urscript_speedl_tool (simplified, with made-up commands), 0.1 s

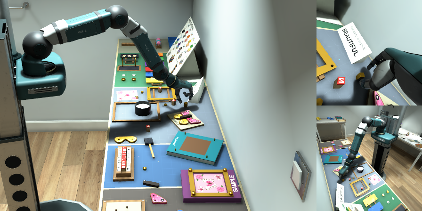R 150 968 1814, 15 98 11, 92 -18 36, 22, tips 15 21 124, 15 72 125, 7 44 74. Base. Camera 1017, 1 48 87, 100 -1 0

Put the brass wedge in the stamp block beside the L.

speedl(in_tool([-0.025, -0.008, -0.005, -0.03, 0.91, 1.22]), a=5)
rq_move(196)
set_thumb([0.000, 0.000, 0.000])
set_index([0.000, 0.000, 0.000])
set_middle([0.000, 0.000, 0.000])
set_base([0.000, 0.000, 0.00])
